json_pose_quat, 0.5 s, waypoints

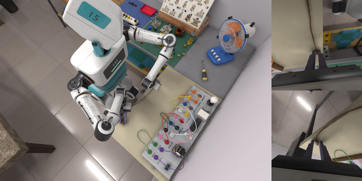R 311 -236 17, 28 -50 -82, 88 48 0, 25. L 365 186 17, 6 57 -82, -99 10 0, 12. Base. Camera 564 -332 1096, -26 31 -91, 84 54 -6
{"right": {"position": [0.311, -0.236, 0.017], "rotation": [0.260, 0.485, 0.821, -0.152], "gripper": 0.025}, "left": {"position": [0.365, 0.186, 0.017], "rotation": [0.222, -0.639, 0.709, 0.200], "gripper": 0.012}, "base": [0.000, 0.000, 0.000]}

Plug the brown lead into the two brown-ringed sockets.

{"right": {"position": [0.311, -0.236, 0.023], "gripper": 0.000}, "left": {"position": [0.365, 0.186, 0.021], "gripper": 0.000}}
